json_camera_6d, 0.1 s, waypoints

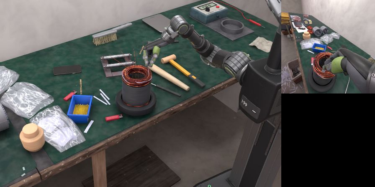R 40 -133 1516, -11 97 20, -95 -16 25, 0, tips 21 43 113, 24 60 112, 6 54 111, -12 46 64, -26 44 58. Camera 1877, 3 -78 -63
{"arm": {"position": [0.040, -0.133, 1.516], "rotation": [-0.278, 0.158, -0.948, -0.954, -0.162, 0.252], "gripper": 0.000, "thumb": [0.021, 0.043, 0.113], "index": [0.024, 0.060, 0.112], "middle": [0.006, 0.054, 0.111], "ring": [-0.012, 0.046, 0.064], "little": [-0.026, 0.044, 0.058]}}

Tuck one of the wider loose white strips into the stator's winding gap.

{"arm": {"position": [0.039, -0.121, 1.525], "rotation": [-0.198, 0.155, -0.968, -0.980, -0.046, 0.193], "gripper": 0.000, "thumb": [0.022, 0.043, 0.113], "index": [0.025, 0.063, 0.112], "middle": [0.006, 0.054, 0.111], "ring": [-0.012, 0.046, 0.064], "little": [-0.026, 0.044, 0.058]}}
